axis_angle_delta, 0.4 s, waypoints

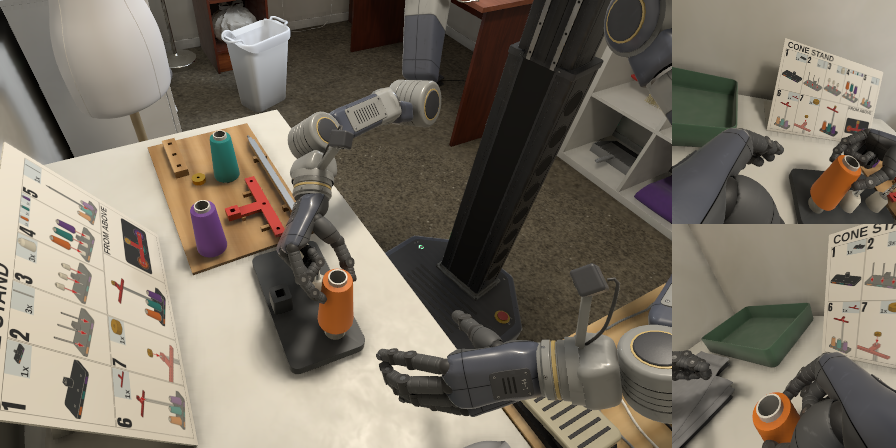R 601 149 139, -6 81 -58, 100 7 0, 27, tips 14 17 124, 14 72 125, 7 45 63, -10 43 56, -22 41 51. L 573 298 170, -9 -82 -57, -99 11 0, 96, tips 15 12 123, 21 -106 124, 4 -106 125, -13 -107 122, -28 -104 102. Base. Camera 843 442 663, -44 -53 -72, -79 61 3

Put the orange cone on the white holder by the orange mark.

right position: 0.1 0.0 -2.7; rotation: 0.00 -0.39 -0.92 0.1; gripper: 1.2; thumb: 0.2 2.1 -0.4; index: 0.3 -2.0 -0.5; middle: 0.0 0.0 0.0; ring: 0.0 0.0 0.0; little: 0.1 -0.1 0.1
left position: 0.0 0.0 0.0
base: 0.0 0.0 0.0
